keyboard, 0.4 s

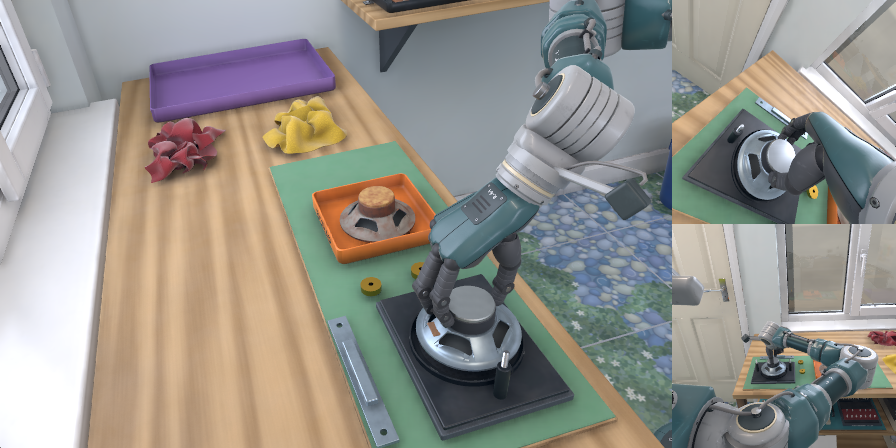R 112 439 433, 0 100 0, -96 0 -28, 47, tips 14 14 124, 24 76 126, 6 76 126, -10 43 56, -22 42 51. Camera 521, -5 59 80, 100 8 0

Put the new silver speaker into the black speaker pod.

> f6 x15
